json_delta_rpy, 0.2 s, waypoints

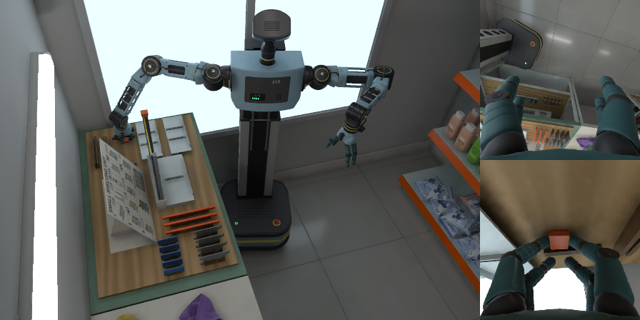R 11 -700 35, -40 -7 -91, 14 -99 2, 25, tips 18 -21 131, 19 20 131, -19 15 131, -19 -15 131. L 357 312 256, 7 -12 -99, 87 49 0, 112, tips 19 66 131, 19 -66 131, -19 -66 131, -19 66 131. Base. Camera 1660 -190 1611, -68 4 -73, 3 100 2

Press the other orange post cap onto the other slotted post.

{"right": {"position": {"x": -0.1, "y": -0.4, "z": -0.9}, "rotation": {"roll": -0.1, "pitch": 0.1, "yaw": 0.0}, "grip": 0.24, "thumb": {"thumb_x": 0.0, "thumb_y": -1.2, "thumb_z": -0.1}, "index": {"index_x": 0.0, "index_y": 0.0, "index_z": -0.2}, "middle": {"middle_x": 0.0, "middle_y": -5.0, "middle_z": 0.0}, "ring": {"ring_x": 0.0, "ring_y": 5.0, "ring_z": 0.0}}, "left": {"position": {"x": -0.1, "y": -0.5, "z": 0.2}, "rotation": {"roll": 0.1, "pitch": 0.0, "yaw": 0.0}, "thumb": {"thumb_x": -0.1, "thumb_y": 0.0, "thumb_z": 0.0}, "index": {"index_x": 0.0, "index_y": 0.8, "index_z": 0.3}, "middle": {"middle_x": 0.0, "middle_y": 0.1, "middle_z": 0.3}, "ring": {"ring_x": 0.0, "ring_y": 0.3, "ring_z": 0.1}}}
